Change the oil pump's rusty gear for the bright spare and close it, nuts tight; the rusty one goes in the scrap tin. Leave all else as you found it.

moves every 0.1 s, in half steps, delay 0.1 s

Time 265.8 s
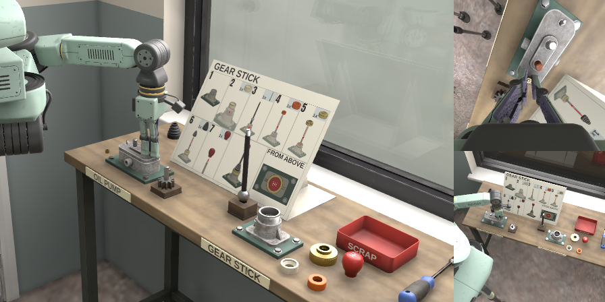C523 R461656606500600500519500598007e375606632

R498498501500380500500
R500498500500382500500
R499498498500382500500
R499498498502382499500e498478492
R499498498500384500500e499492496
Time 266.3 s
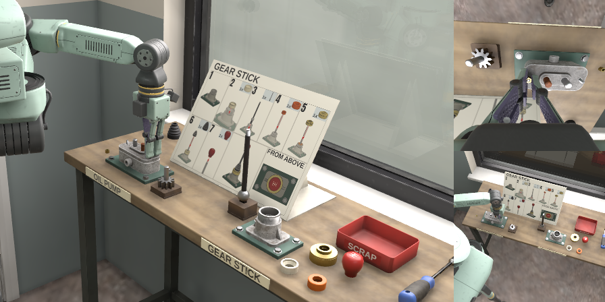C523 R461656606500600500420500560007e373593628

R499498498500382500500e503510503
R499498498500382500500e502500499
R501498498500382500500e502502501
R502498499500392500500e502498499
R502498499500408500500
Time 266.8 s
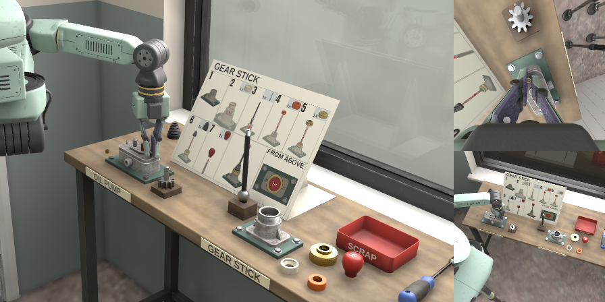C523 R461656606500600500410500456006e373593628

R500498500500444500500
R500498500500478500500
hold
hold
hold
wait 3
